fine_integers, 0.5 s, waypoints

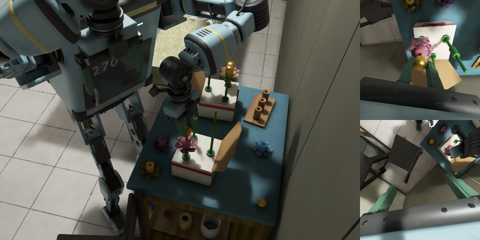R 395 -174 559, 0 0 -100, 0 100 0, 110. L 400 36 235, 21 4 -98, -24 97 -1, 28. Base. Camera 918 -437 1055, -51 44 -74, 64 77 1
39531,-17399,55868,13,31396,32,11000,39976,3601,23468,-3615,29064,251,2808,0,0,0

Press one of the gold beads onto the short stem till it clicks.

39522,-17386,55894,15,31393,33,11000,40024,3565,20164,-3610,29051,233,1821,-3,-10,2
